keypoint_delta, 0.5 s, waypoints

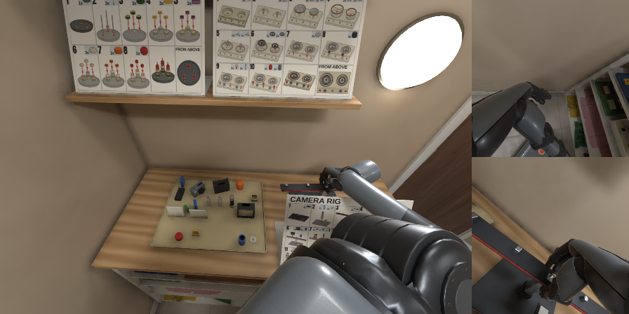R 395 617 497, 0 100 0, 0 0 100, 35, tips 16 21 124, 26 72 125, 6 72 124, -14 43 56. L -358 929 -129, 41 60 69, 81 -59 3, 96, tips 17 13 122, 29 -106 123, 6 -107 125, -18 -107 121. Base. Head -40 42. Camera 1654, 0 67 74, 100 0 0

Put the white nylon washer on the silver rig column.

R500495500500500489500500512t501494500i500506500m500506500r500497510 L500500500 B500500500
